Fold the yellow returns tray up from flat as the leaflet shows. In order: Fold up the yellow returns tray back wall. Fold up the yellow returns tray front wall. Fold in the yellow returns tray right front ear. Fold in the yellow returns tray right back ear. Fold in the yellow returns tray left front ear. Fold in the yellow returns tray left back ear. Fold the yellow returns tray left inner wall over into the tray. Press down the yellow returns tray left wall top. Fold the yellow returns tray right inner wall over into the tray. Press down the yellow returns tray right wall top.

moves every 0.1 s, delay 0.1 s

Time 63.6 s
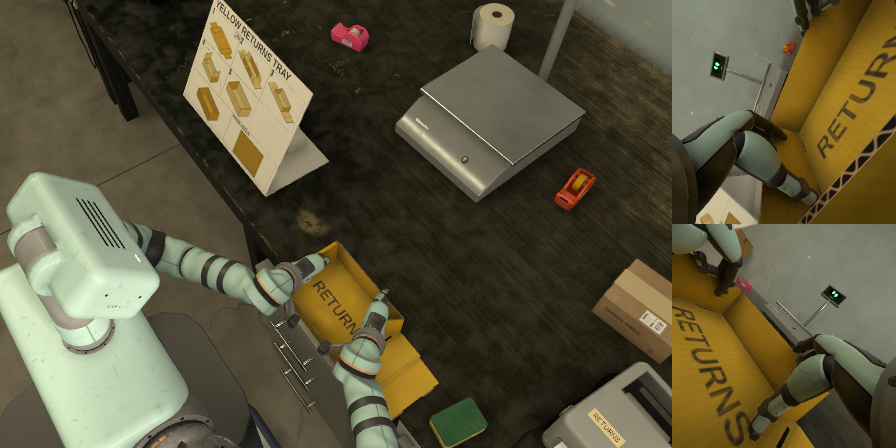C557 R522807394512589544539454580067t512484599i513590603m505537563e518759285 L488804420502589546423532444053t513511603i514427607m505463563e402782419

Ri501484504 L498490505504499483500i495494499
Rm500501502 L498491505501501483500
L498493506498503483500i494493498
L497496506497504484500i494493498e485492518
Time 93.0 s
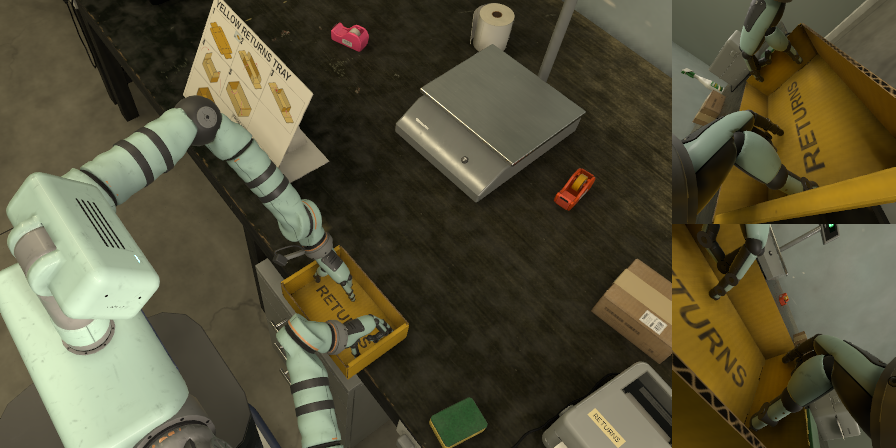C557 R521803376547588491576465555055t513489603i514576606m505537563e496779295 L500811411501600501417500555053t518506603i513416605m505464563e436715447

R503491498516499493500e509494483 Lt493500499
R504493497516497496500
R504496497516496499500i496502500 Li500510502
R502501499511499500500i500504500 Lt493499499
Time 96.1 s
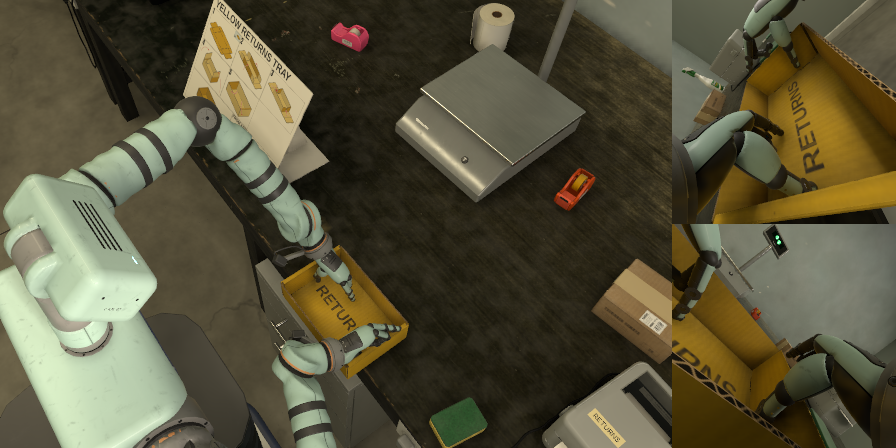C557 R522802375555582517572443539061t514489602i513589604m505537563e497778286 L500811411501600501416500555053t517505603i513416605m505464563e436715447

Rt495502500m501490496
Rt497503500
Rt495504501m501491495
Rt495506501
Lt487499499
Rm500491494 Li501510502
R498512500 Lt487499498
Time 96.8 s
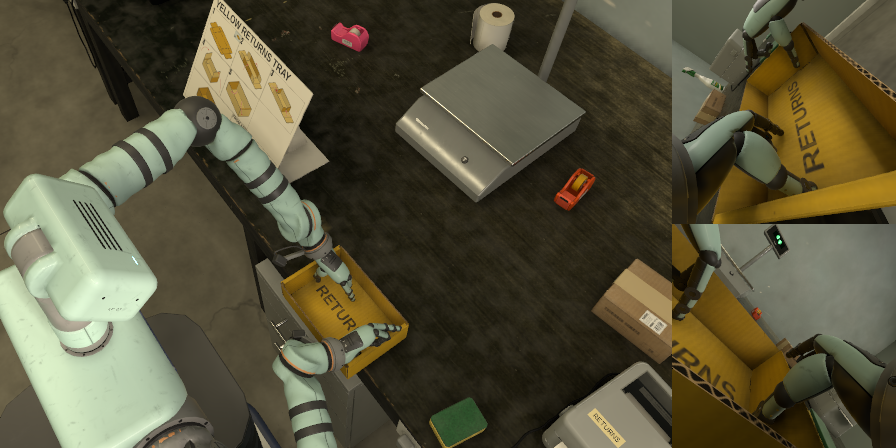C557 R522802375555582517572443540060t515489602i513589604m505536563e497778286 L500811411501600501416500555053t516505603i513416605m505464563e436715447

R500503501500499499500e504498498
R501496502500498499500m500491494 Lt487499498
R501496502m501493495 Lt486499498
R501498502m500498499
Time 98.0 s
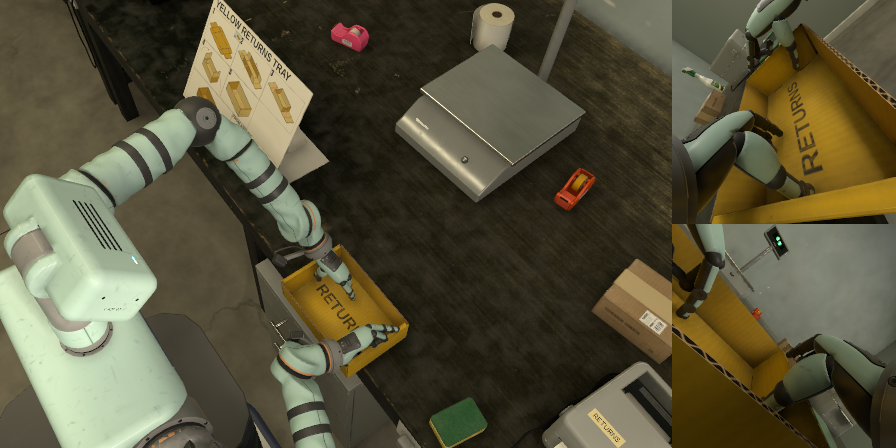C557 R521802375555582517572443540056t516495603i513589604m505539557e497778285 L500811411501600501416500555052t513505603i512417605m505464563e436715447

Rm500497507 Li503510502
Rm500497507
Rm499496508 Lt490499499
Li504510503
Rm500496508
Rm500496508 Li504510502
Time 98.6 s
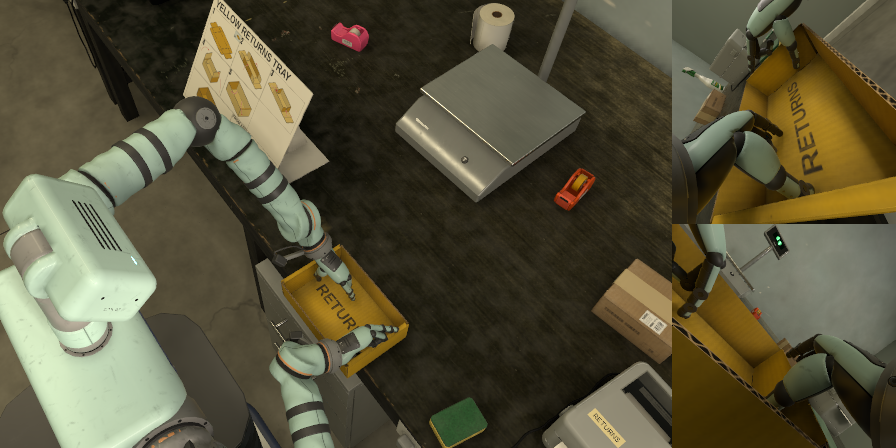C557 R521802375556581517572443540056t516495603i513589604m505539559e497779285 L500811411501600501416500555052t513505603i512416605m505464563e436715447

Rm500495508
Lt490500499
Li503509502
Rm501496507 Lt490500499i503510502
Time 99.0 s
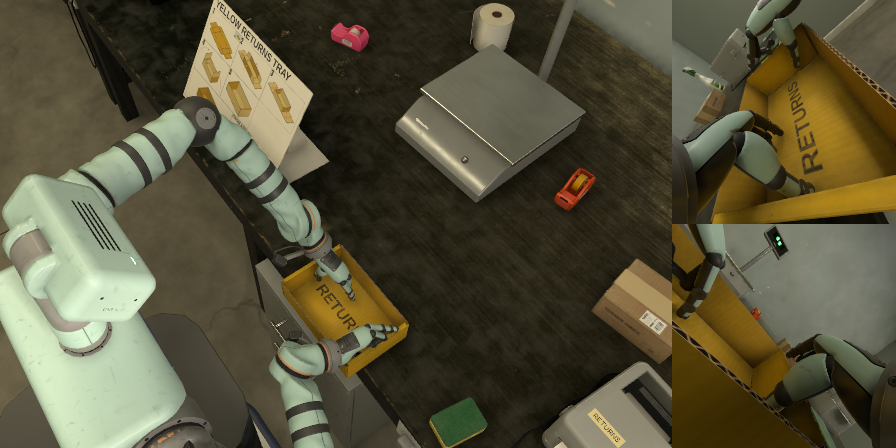C557 R521802375556581517572443540056t515494603i513589604m505537560e497779286 L500811411501600501416500554052t514504603i513416605m505464563e436715447

Lt491500498i503510502
hold
Rm500496507
Lt491500499
Rm500495507
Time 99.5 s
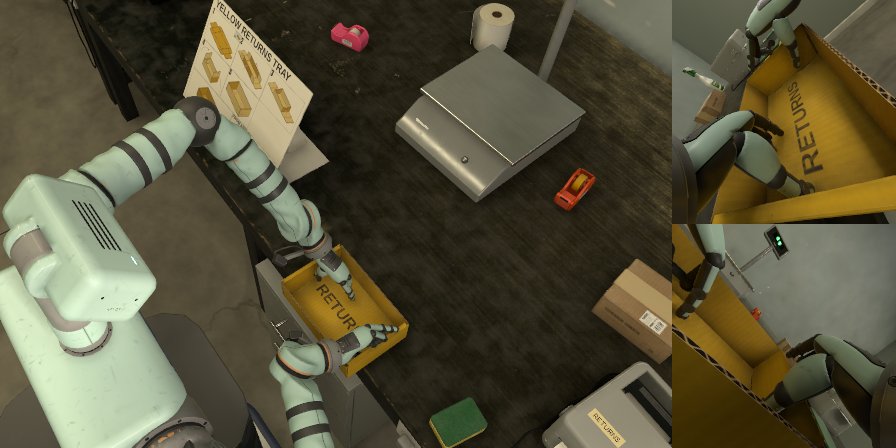C557 R521802375556581517572443540056t515494603i513589604m506537560e497779285 L500811411501600501416500555052t513505603i513417605m505464563e436715447

hold
Rm500495508 Lt492500499
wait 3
Rm500497507
Lt493501499
hold
hold
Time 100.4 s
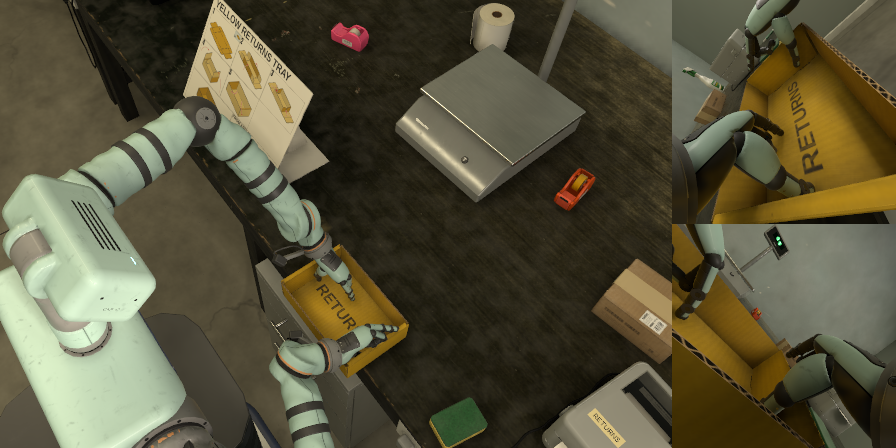C557 R521802375556581517572443540055t515494603i513589604m505535562e497779286 L500811412501600501416500555051t514504603i513417605m505464563e436715447

hold
Rm500497506
Lt493501499i502510502
Lt494501499
hold
R503511502500499500500
R504501504500497500500m500498506
R505495505e509494500
R505497504500500500500m500499506 Lt495501499
R503500502500502500500m500500502
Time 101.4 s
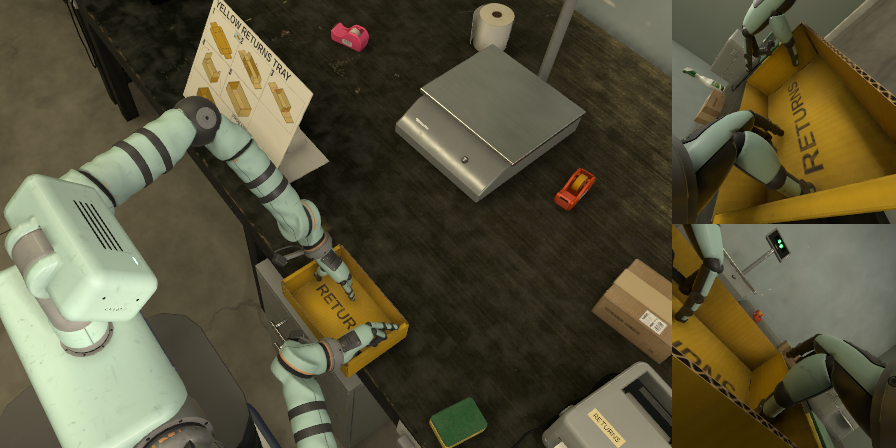C557 R522801376555582518571443542056t515492602i513589604m505533566e499778285 L500811412501600501416501555052t514505603i514417605m505464563e436715447

R501502501t496503500m500502498
R501505501500499499500t497503500m500503497 Li500509501
R500508501m500502497
R499511500t495502500m500501498
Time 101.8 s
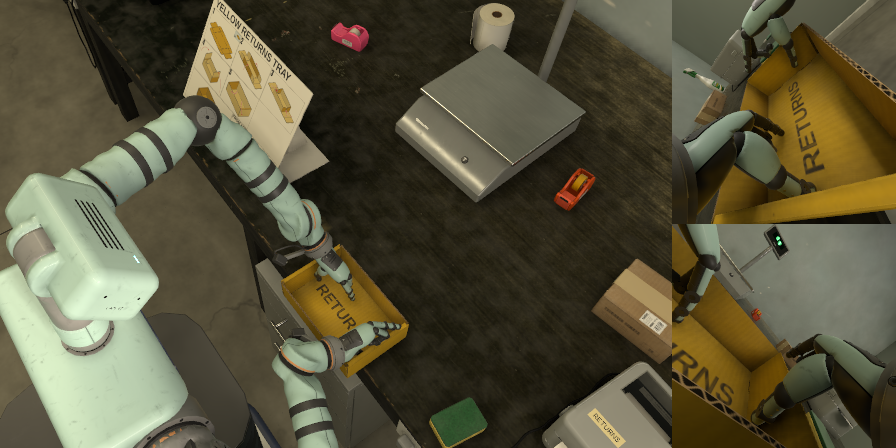C557 R522801376555582517572443540057t515492602i513589604m505535565e498778286 L500811412502600501416501555052t515505603i514417606m505464563e436715447

R498513500499500500500m500501498
R498514500499501500500 Li501509502
R498513500m500498498 Lt496500500
Rm500495499
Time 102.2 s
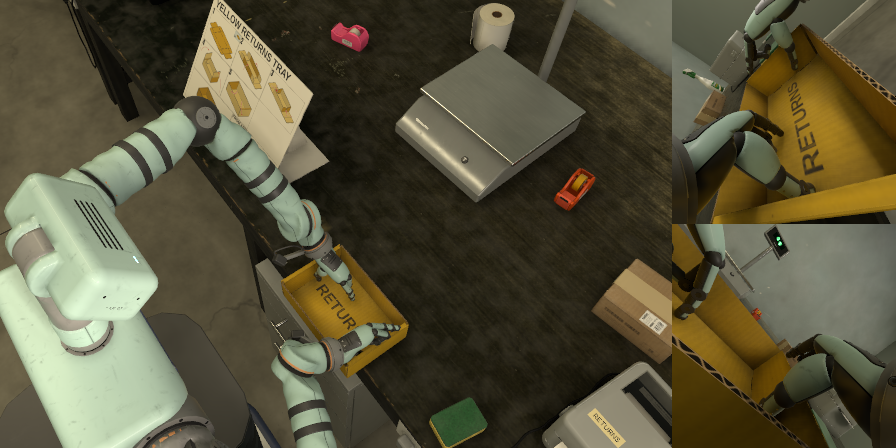C557 R522802376556581517572443540058t515494603i513589604m505541562e497778286 L500811411501600501417501555052t514505603i513417605m505464563e436716447

Rt496499500m500493499
Rt495500500m500492500 Lt497501499
hold
R499512500t496500499m501491499
Rt499500499m501491499 Lt498501500
Rt495500499m501491499
Rt499500500m501491499
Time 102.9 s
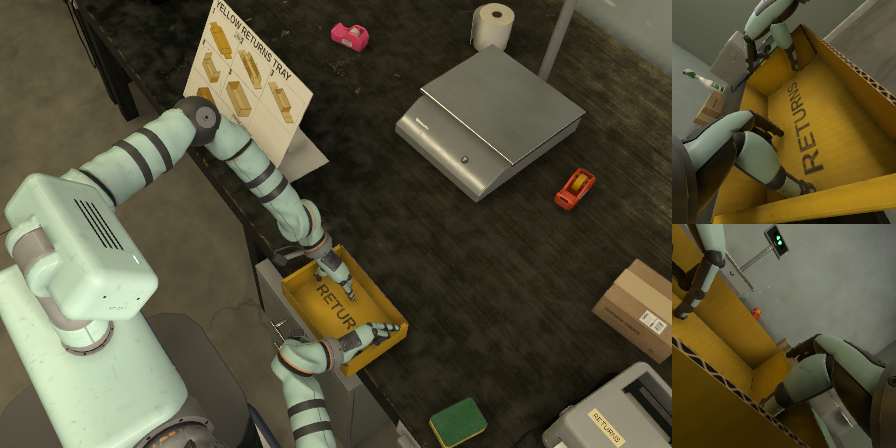C557 R522802376556581516572443540058t515494603i513589604m505540562e497778286 L500811411501600501417501556052t514505603i513417605m505464563e436716448

Rt495501500m501491498 Lt499501499
Rm501490498
Lt500501500
Rm500491497 Lt501501500
Rm500490497
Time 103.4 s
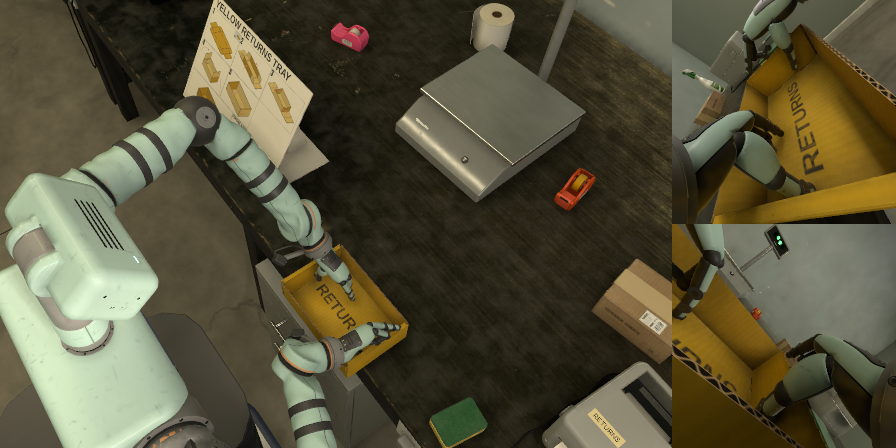C557 R522802376556581516572443540058t515493603i513589604m505538562e497778286 L500811411502600501417501556052t514505603i513417606m505464563e436716448

Rm500491498
Rm500491498
R497514499500500500500m501490498 Lt502501500
hold
Rm501490497
Rm501490496 Lt503502499
Rt496501500
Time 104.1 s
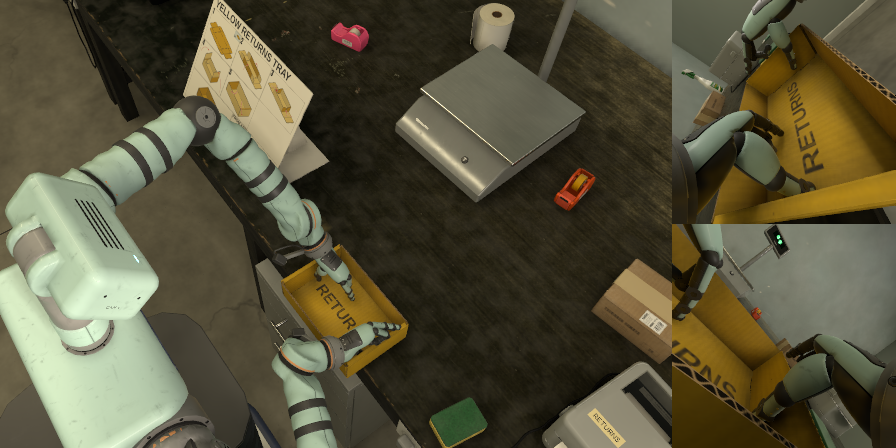C557 R522802376555582516572443540057t515493603i513589604m505537563e497778286 L500811412501600501417501556051t515505603i513417605m505464563e435716448

Rt495502500m501490495 Li502509502
Rt497501500
Rt495502500m501490494 Lt503501500
Rt496502500 Li501508501
Rt499501500
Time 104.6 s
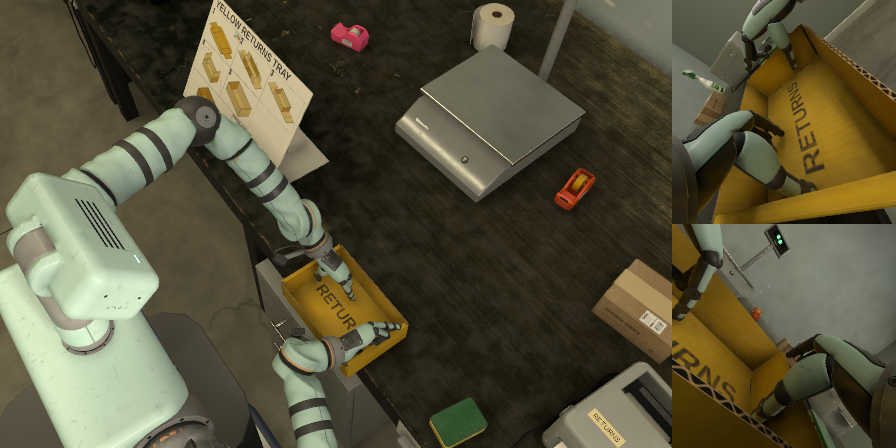C557 R522802376555582516572443540057t515492603i513589604m505536563e497778286 L500811412502600501417501556052t515505603i514418606m505464563e435716448

Rt495502500 Lt502501499i501508501
Rm500492495
Rt498499501m500493496 Lt503502500
R504504497t503496501m499497500 Lt502502500
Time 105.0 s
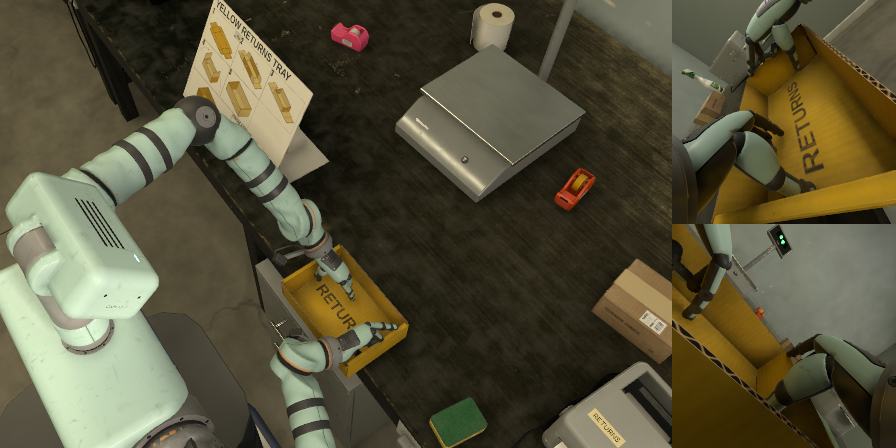C557 R521804376555582516572444541053t511494603i513591603m506529556e497779287 L500811412501600501417501556051t515504603i513417605m505464563e436716447

R505494498501498500500t502496500m500499501 Lt502502499i500510502
R506487498502497500500t500498500m500500503
R504490499502499500500t500499500m500502503
R501497500501502500500t499500500m500504503
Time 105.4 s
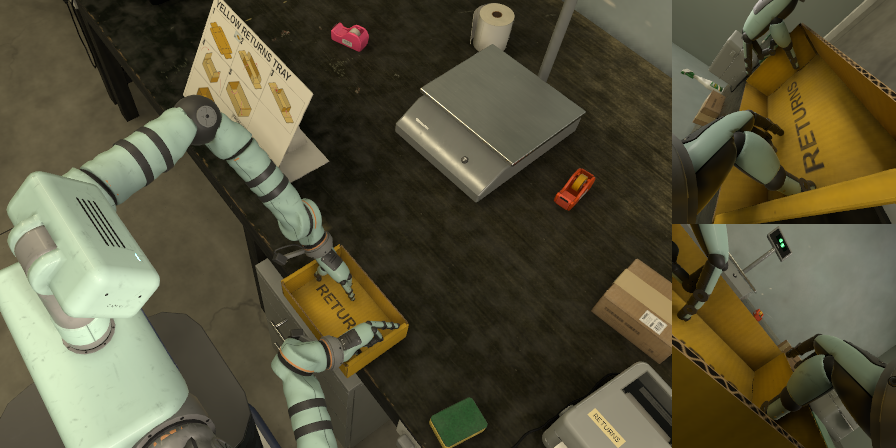C557 R522801376555582517571443542056t514490603i513589604m506527557e498778286 L500811412501600501417500556051t516504603i514417605m505464563e436715448

R500501501m500506503e501499501 Lt503501500
R499504501500500500500t497501500m500506502
R498507500500499500500t497501500 Lt502501500
R498509499m500503502
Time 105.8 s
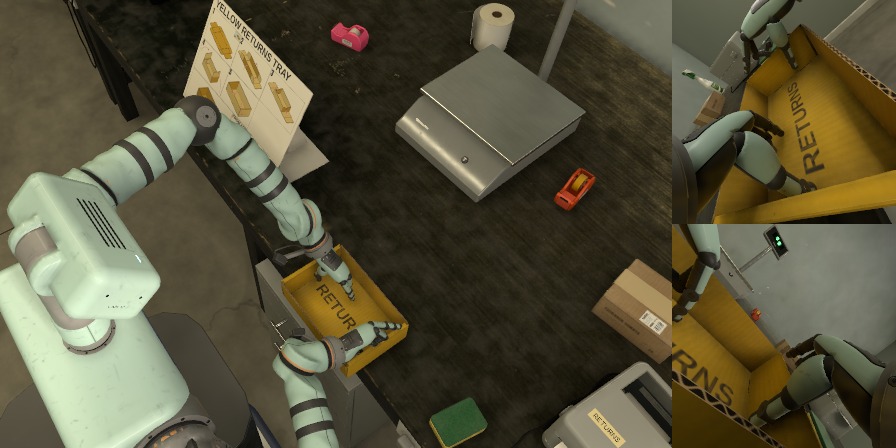C557 R522801376556581517572443540059t514489603i513589604m506533560e498778286 L500811412502600501417501556052t516505603i513417606m505464563e435716448

R498512500t496500500
R498514500499501501500m499501503
Rm499501504
Rt496498499m500499504
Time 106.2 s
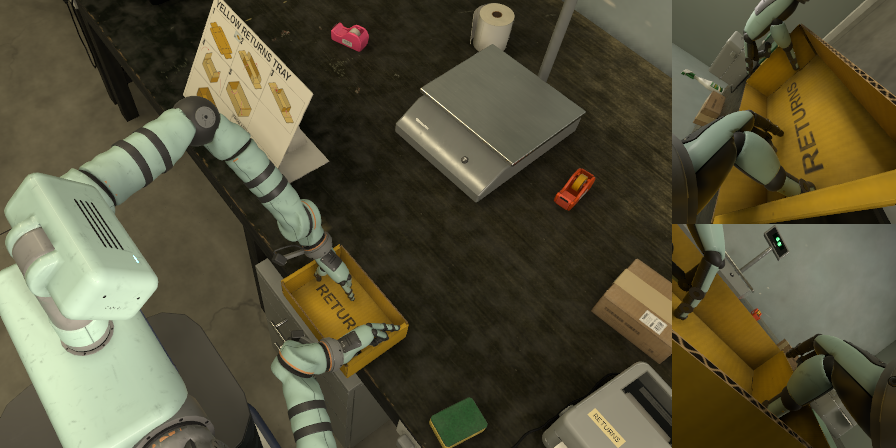C557 R522802375556581517572443540060t514491604i513589604m505539558e497778286 L500811411501600501417501556051t515505603i513417605m505464563e435716448

R500511501m500497505
R500511501500500500500m500496506
hold
Rt496497498m500496507
Rm500495507
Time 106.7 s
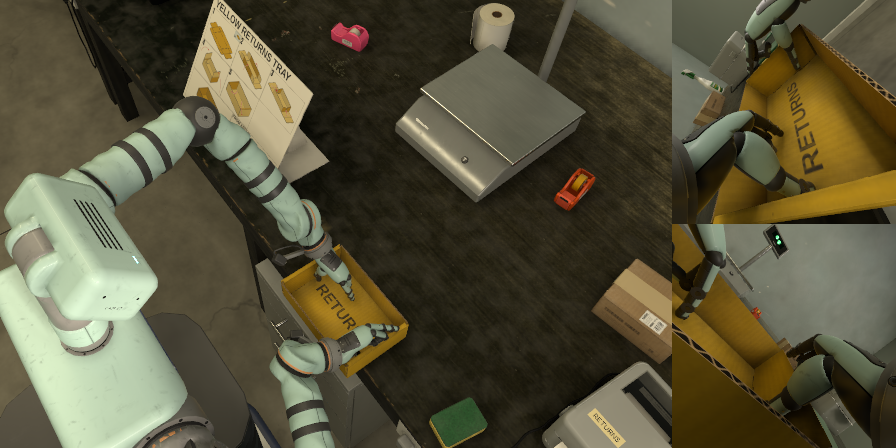C557 R521803375556581517572443539062t513490604i513589604m505541559e497779286 L500811411501600501417500556051t514504603i512417605m505464563e435716448

hold
Rt495498499m501494506
Rt497499499m501495507
Rm501495507 Li502509502
Rt495500499m500494506
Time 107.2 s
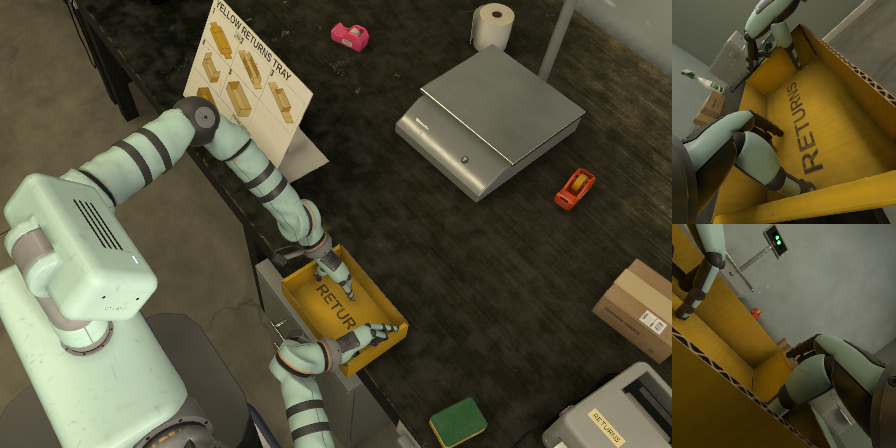C557 R521802375556581517572443539063t512488602i513589604m505539560e497779286 L500811411501600501417500556051t514504603i512417605m505464563e435716448

Rt497500500m500494506
Rt496501500m500494507
Rt497501500m500494507
Rt496501500m500493506 Li503509502
Rt497501500
Rt497502500
hold
Rt498502500 Lt503502499i502508501
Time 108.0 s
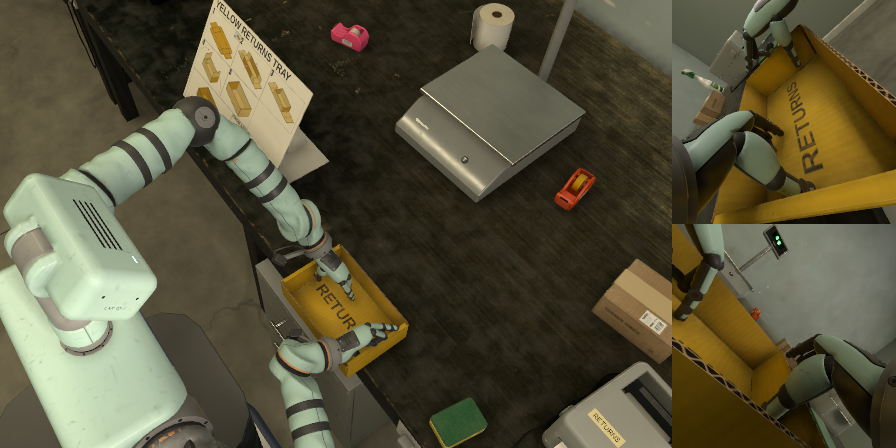C557 R521802375556581517572443539061t512488602i513589604m505535563e497779286 L500811412501600501417500556051t515504603i513417605m505464563e435716448

Rm501495504
Rt497503500 Lt504502500
Rt499502500m500495503
Rt497503500m500495503 Lt503502500i502509502
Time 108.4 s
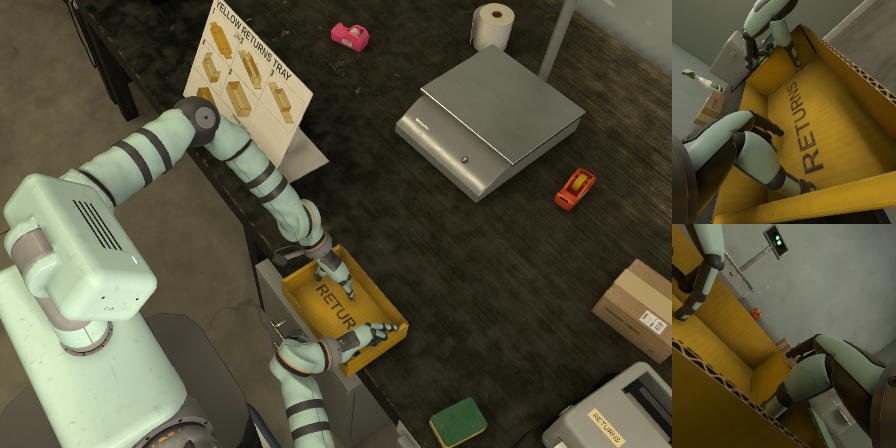C557 R521802375556581517572443539060t512489602i513589604m506535563e497779286 L500811411502600501417501556052t515505603i513417605m505464563e436716448

Rt500502501 Lt502502499
Rt500500501
Rt501499501m500497503 Lt503503499
Rt499499500m500498503 Lt503502500
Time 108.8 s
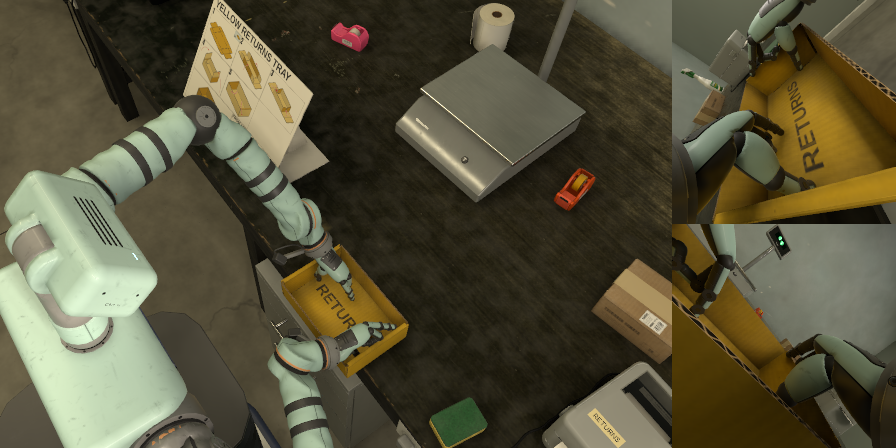C557 R520804377556582516572443540056t511491603i513589604m506531563e496779287 L500811412501600501417500556051t516503603i514416605m505464563e436715447

Rt500499500m500499503
Rt501499500m500500503 Lt501502500
Rm500501502 Li500510502
Rt501500500m500502502
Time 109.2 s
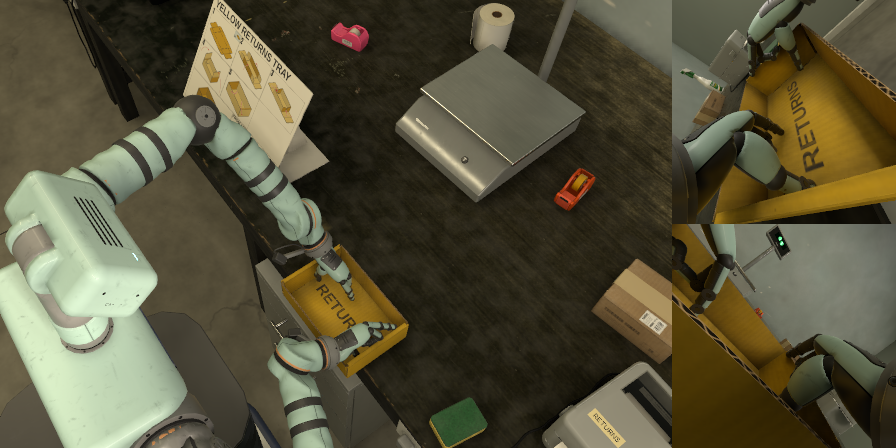C557 R520804377556581516572443540058t512489603i513589604m506531563e496779287 L500811412501600501417500556050t516503604i514416605m505464563e436715447

Rm500502502 Li500510502
Rm500502503 Lt502503499
Rm500502503
Rm500502503
Rm500503503 Li500510502
Lt502503499i500509501
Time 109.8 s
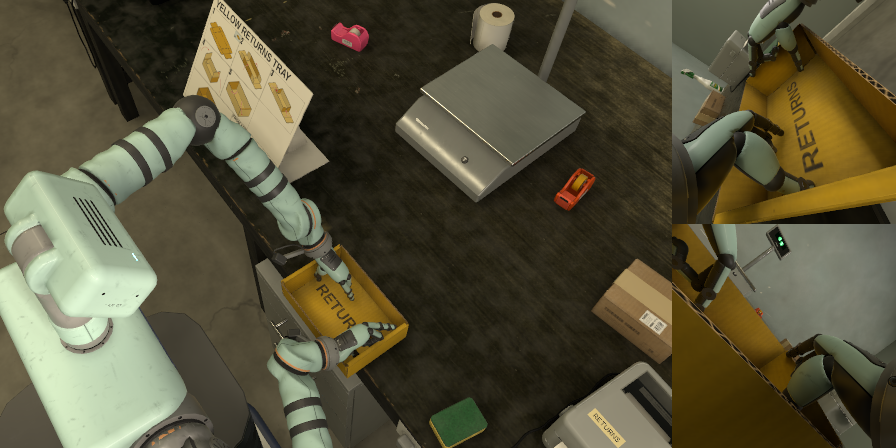C557 R520804377556581516572443540059t512490603i513589604m506534562e496779287 L500811412501600501417500556050t515503603i514417606m505464563e436715447

Rt501500500m499503503 Lt504503499
Rm499503503 Lt502503499
Rt501499500m499503503 Lt503502500
Rm500503504 Li500509502
Rm500503504
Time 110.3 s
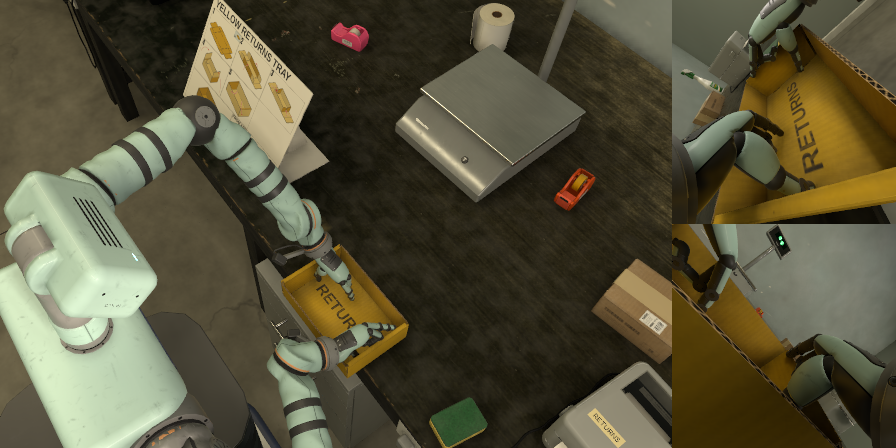C557 R520804376556582516572443540059t512491604i513589604m505536561e496779287 L500811412501600501417500556051t515504603i513417605m505464563e436716447

Rt502497499 Lt502503499
hold
Rm500502505 Lt504503499
Rt502496499m500502505 Lt502503499
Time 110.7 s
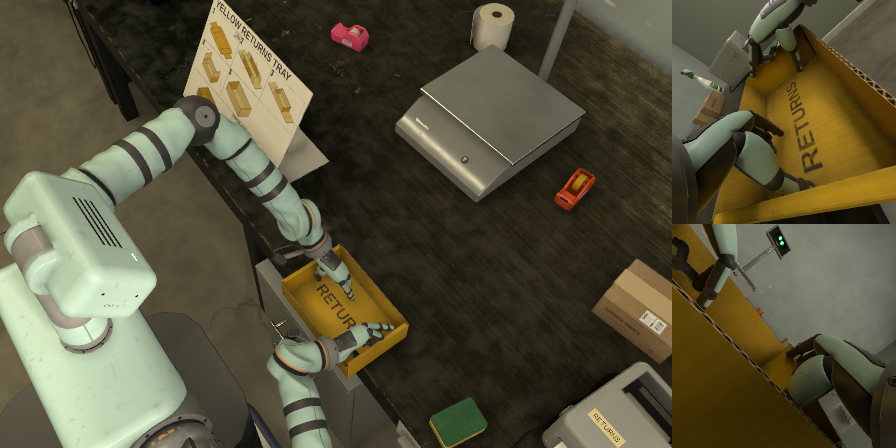C557 R520804376556582516572443540059t512491604i513589604m505537561e496779287 L500811412501600501417500556050t515503603i513417605m505464563e436716447

hold
Rt502496498 Lt503502500
Rt502495498m500502505
Li501508501
Rt500495498m500502506
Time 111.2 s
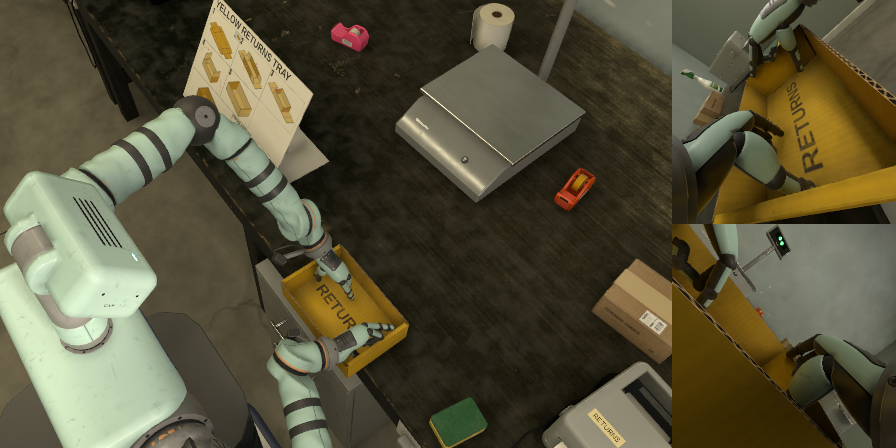C557 R520804376556581516572443540060t512491603i513589604m505537561e496779287 L500811412501600501417500556050t515503604i513417606m505464563e436716447

hold
Rt503495498
Rt500496498i499499500
Rt504496498m499502506 Li500510502
Rt500497498
Rt503498499
hold
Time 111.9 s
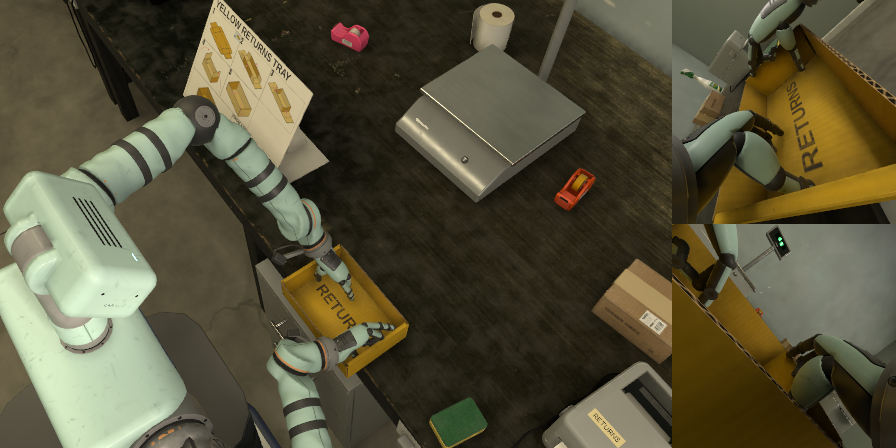C557 R520804376556581516571442540063t514487601i513589604m505536562e496779287 L500811412501600501417500556050t515503604i513417605m505464563e436716447

Rt501500500
Rt498500500
Rt502500500
Rt502501500
Li501510502
Rt500502501m500501506
Rt498502502
Rt498501502
Rt497500501
Rt499500500
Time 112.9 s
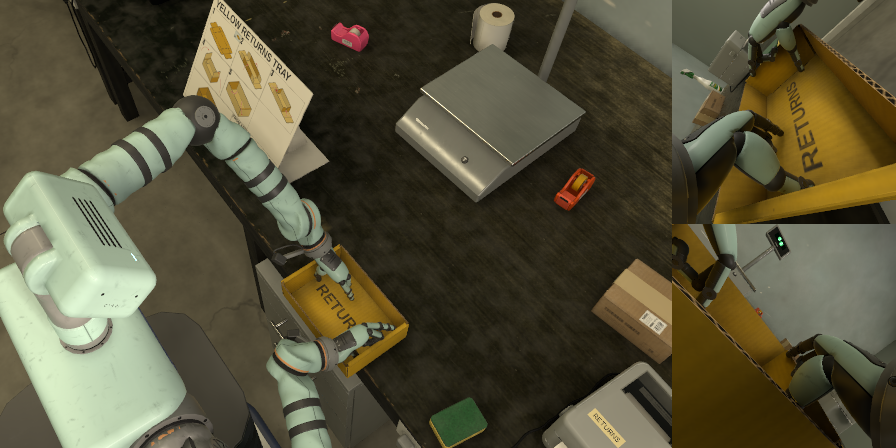C557 R520804376556581516572443540060t514489603i513589604m505536564e496779287 L500811412501600501417500556050t515503604i513417605m505464563e436716447

Rt499500500i499498500m500502504
Rt498500500i499497500
Ri499496501 Li501509502
Ri499495501m500502503
Rt497501500i499494502
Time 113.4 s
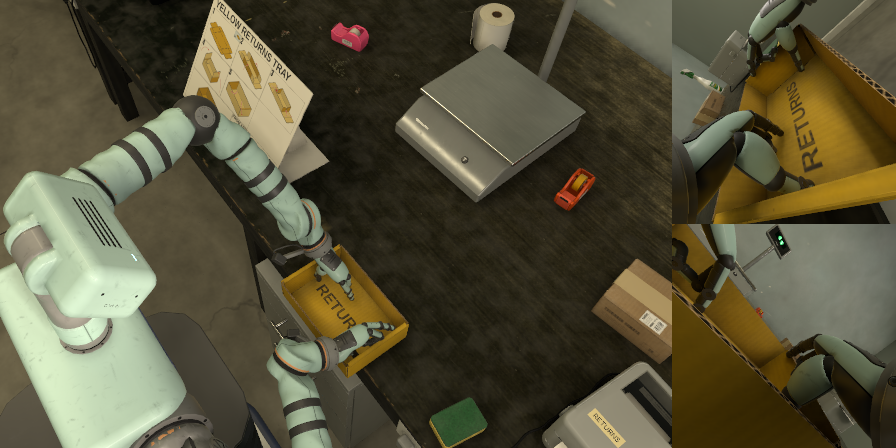C557 R520804376555582516572443540060t514489603i513588603m505536564e496779287 L500811412501600501417500556050t515503604i513417606m505464563e436716447

Ri500492502 Li501509501
Ri500491502m500502502 Li501508501
Rt497501500i500490502
Rt497501500i500489503
Ri500488503
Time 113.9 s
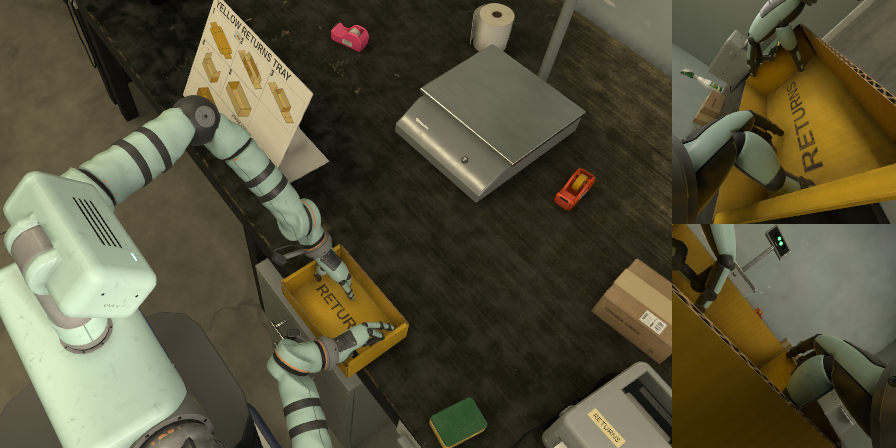C557 R520804376556581517572443540060t513489603i513587604m505536563e496779287 L500811412501600501417500556050t515503604i513417605m505464563e436715447

Ri500486503 Li501509502
Rm500501502
Li501510502
hold
hold
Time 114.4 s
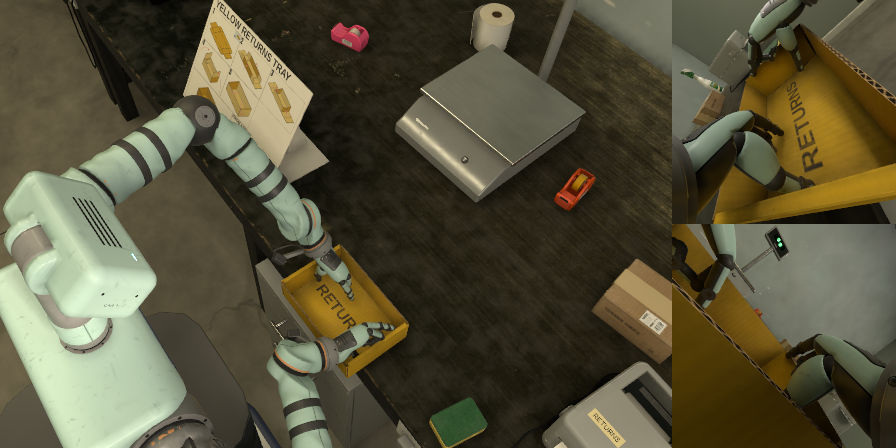C557 R520804376557581517571442540059t511490603i513587604m506536563e496779287 L500811412501600501417500556050t515503604i513417605m505464563e436715447

hold
Rt500500499m499502502
hold
Rt501500500 Li500509502
Rt500501500m500501502
Rt501502500
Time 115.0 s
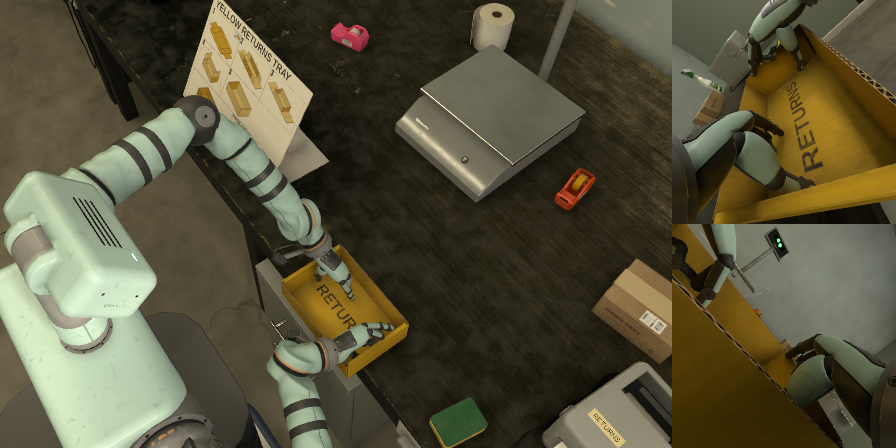C557 R520804376557580517571441540059t511490602i513587604m505537562e496779287 L500811412501600501417500556050t515503604i513417605m505464563e436715447

Rt502502501 Li500509501
Rt501500501
Rm500500502 Li501508501
Rt500498500
Rt500497499
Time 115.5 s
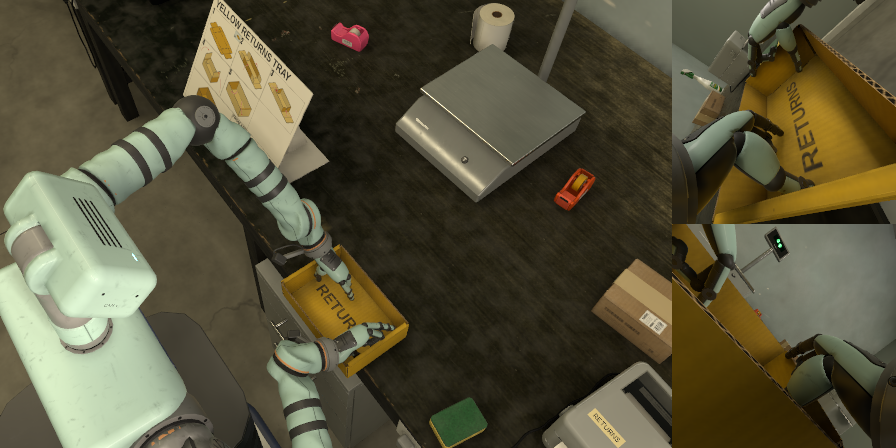C557 R520804376557580517571441540057t513492604i513586604m505537562e496779287 L500811412501600501417500556050t515503604i513417605m505464563e436716447

hold
Li501509502
Rt500497499
hold
Li500509502
hold
Ri499488502
hold
Rt501497498
Li501508501
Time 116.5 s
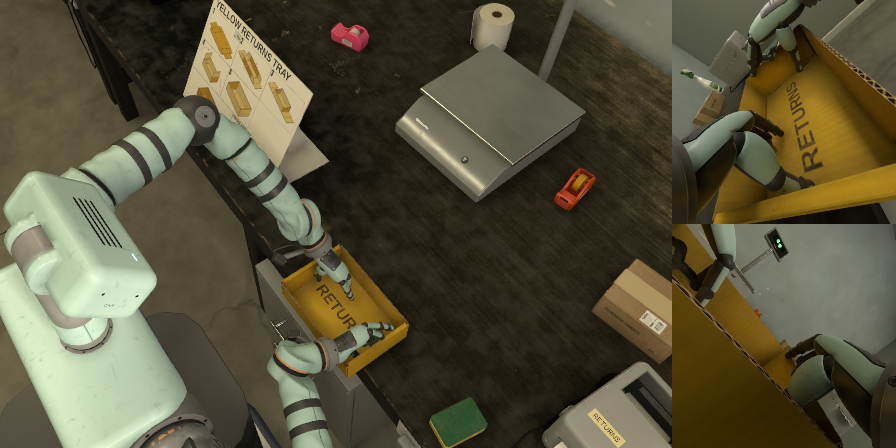C557 R520804376557580517571441540058t513490603i513586604m505536562e496779287 L500811412501600501417500556049t515503604i513417606m505464563e436716447

Li501507501
Rt501499499
Rt501501500
Rt504502501
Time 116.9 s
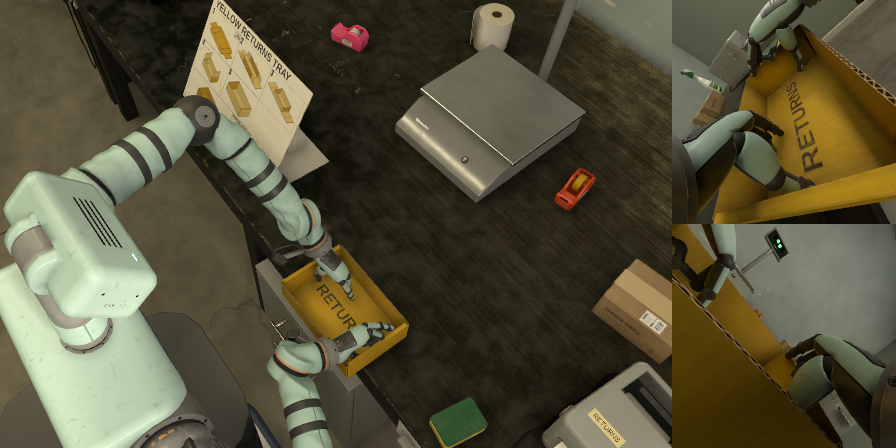C557 R520804376557580517570441540060t513489602i513586604m505536562e496779287 L500811412501600501417500556050t515503604i513417605m505464563e436716447

Rt502504502
Rt499502502 Li500508501
Rm501500502
Rt498500500 Li500509502
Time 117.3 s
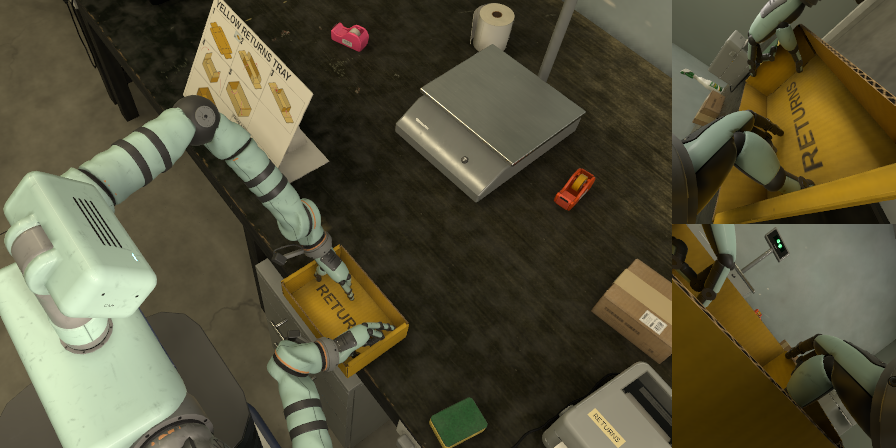C557 R520804376557580517571441540057t515491603i513586604m505536562e496779287 L500811412501600501417500556050t515503604i513417605m505464563e436716447

Rt498499499
Rt499498499
hold
hold
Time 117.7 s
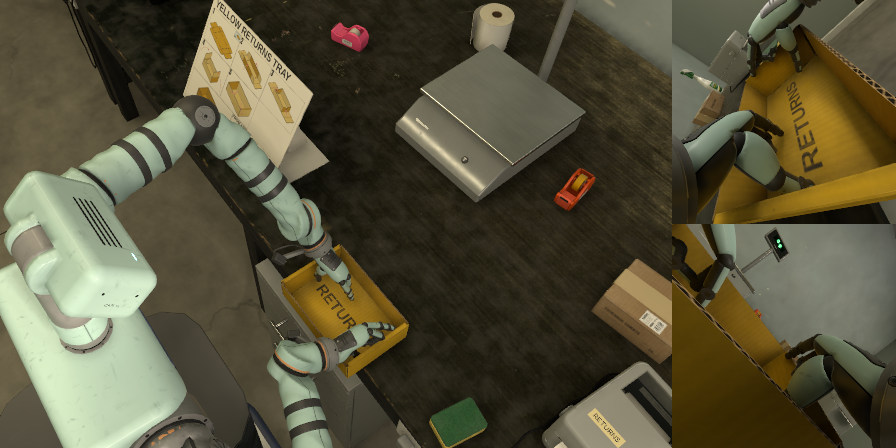C557 R520804377557580517570441540058t513491603i513586604m506536562e496779287 L500811412501600501417500556049t515503604i513417605m505464563e436716447

Li501509501
hold
Rm499500502
hold
hold
hold
Rm500501502
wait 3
Rt500499500
hold
hold
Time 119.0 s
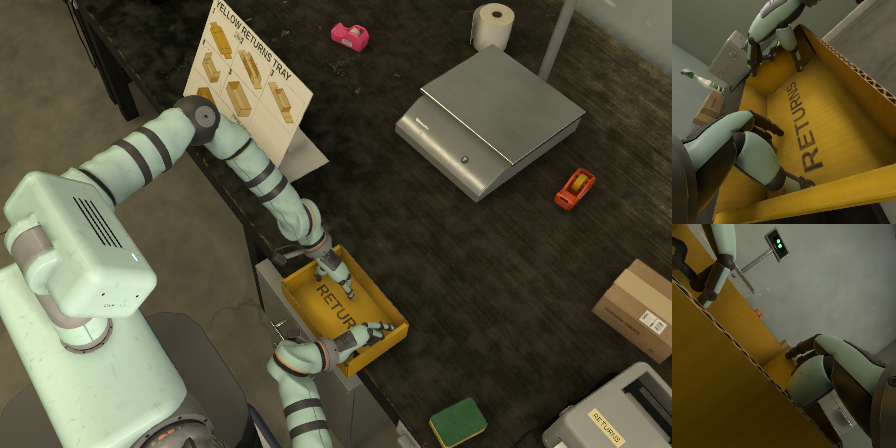C557 R520804376557580517571441540058t513490603i513586604m505536562e496779287 L500811412501600501417500556050t515503604i513417605m505464563e436716447

Rt500499499
hold
hold
hold
hold
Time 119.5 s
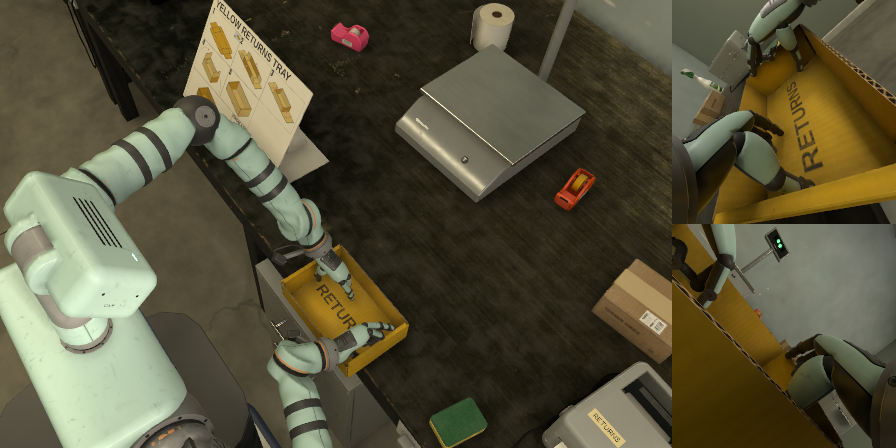C557 R520804376557580517571441540059t513489602i513586604m505536562e496779287 L500811412501600501417500556050t515503604i513417605m505464563e436716447

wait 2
Rt501501500
Rt501502501
hold
Rt500500501m500501501
Rt499499500
hold
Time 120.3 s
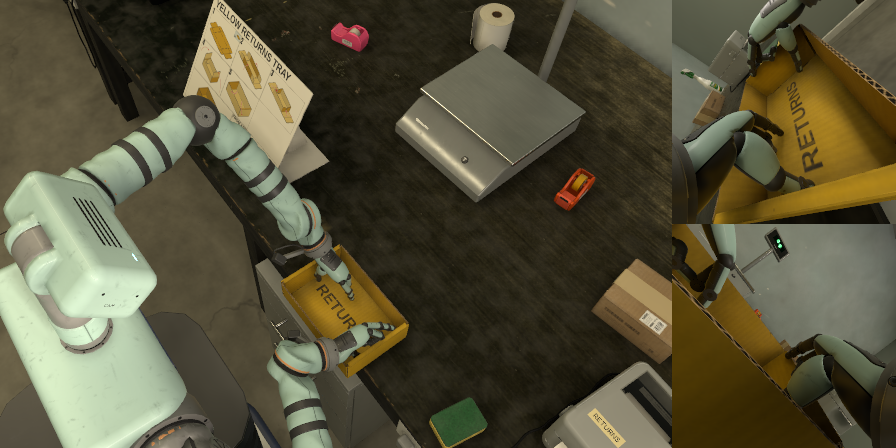C557 R520804376557580517570441540058t513491604i513586604m505537562e496779287 L500811412501600501417500556050t515503604i513417605m505464563e436716447

hold
Rt499498499
hold
Rm499500502
hold
Rm500500502
Rt500498499
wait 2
Rt501500500
Rt501502500
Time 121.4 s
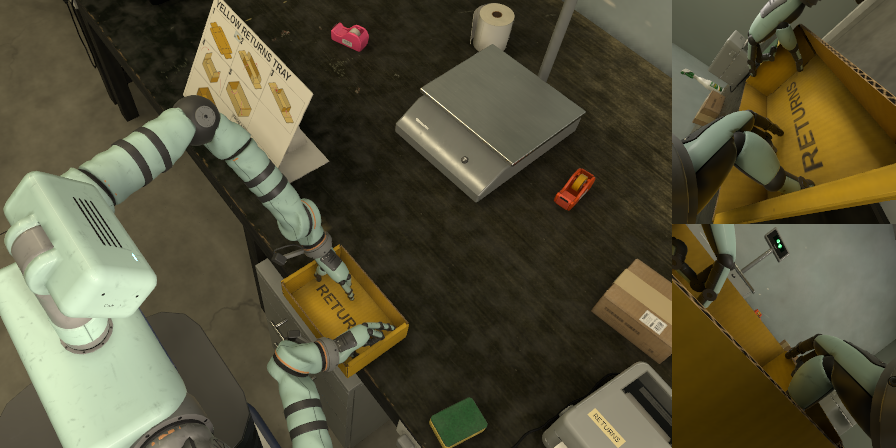C557 R520804376557580517570441540059t513489602i513586604m505536562e496779287 L500811412501600501417500556050t515503604i513417605m505464563e436716447

Rt501503501
Rt500502501
Rt500500501
Rt499499500
Rt500498500
hold
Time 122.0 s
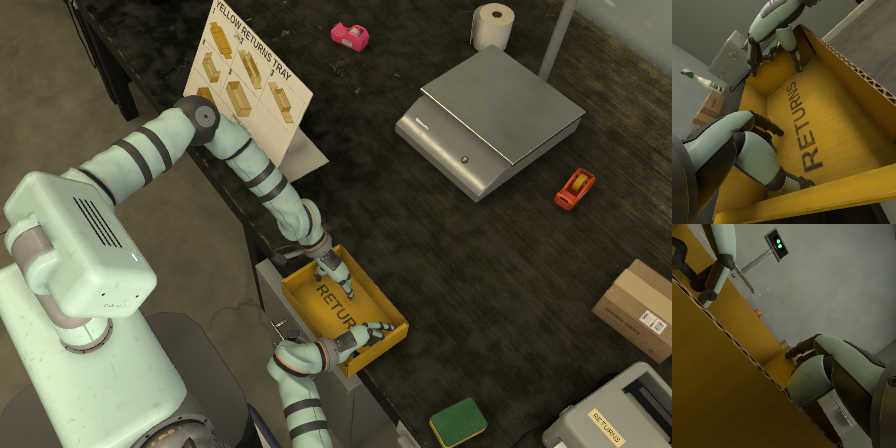C557 R520804376557580517570441540058t513491603i513586604m505536562e496779287 L500811412501600501417500556050t515503604i513417605m505464563e436716447

hold
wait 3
Rt499498499i498488502
hold
hold
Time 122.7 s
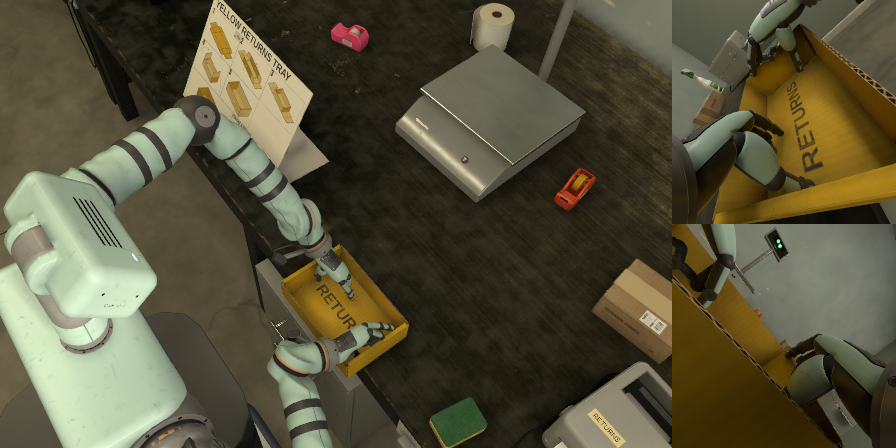C557 R520804376557580517571441540058t513490603i513586604m505536562e496779287 L500811412501600501417500556050t515503604i513417605m505464563e436716447

hold
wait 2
R504500502493497503500t500498499
R503495506486494503500
R501496506484498504500t500500501i500489502
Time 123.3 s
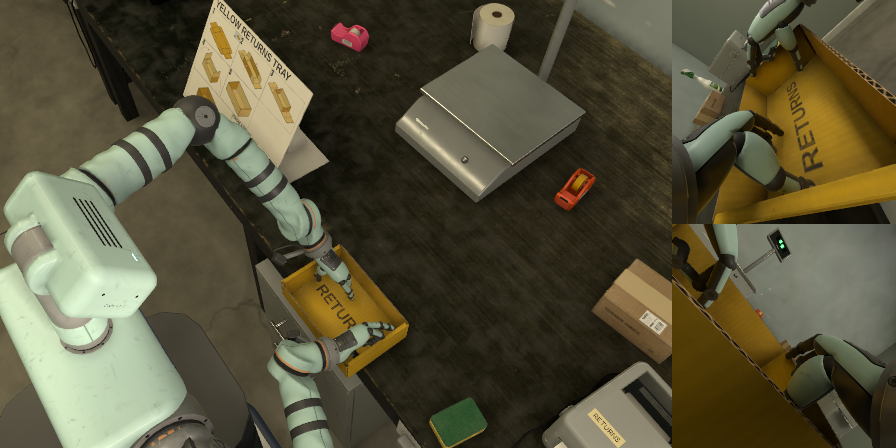C557 R520804376557581516570442541059t513489603i512586604m505536563e497778287 L500811412501600501417500556050t515503604i513417605m505464563e436716448

R499498505484503505500i501504500m500500499
R498502503484504508500i501512498e493504520 Li500508502
R499505502485503510500i501512497
R499506501487501512500
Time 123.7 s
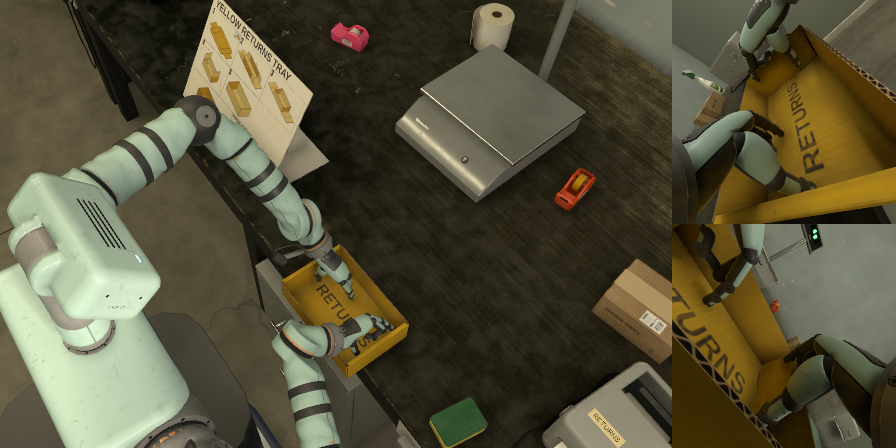C557 R520804377550587494574461555058t512489603i512581606m505537563e496779294 L500811412502600501417501556050t516504603i513418605m505464563e435716448

R499508500488501514500i501504499
R499510500489500515500
R500510499490500514500 Li500507501
R503505496494500508500e502499503
